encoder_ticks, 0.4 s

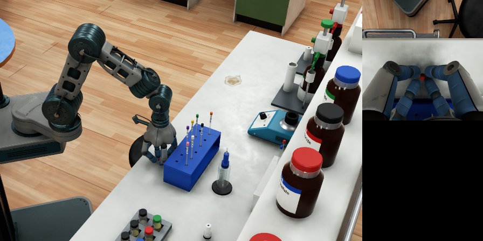R joints 49 -24 15 120 0 45 -25, 467 -268 18, 0 0 -100, 100 0 0, 19, tips 0 -19 157, 19 0 157, 0 19 157, -19 0 157. Torso joints 581. Camera 99 -1512 1253, 26 73 -63, 95 -30 4
2610,1773,2221,3412,2051,2560,1758,19,0,-19,157,19,0,157,0,19,157,-19,0,157,581

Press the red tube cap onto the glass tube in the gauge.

2610,1774,2226,3413,2050,2554,1758,0,0,-10,157,11,0,157,0,11,157,-11,0,157,580
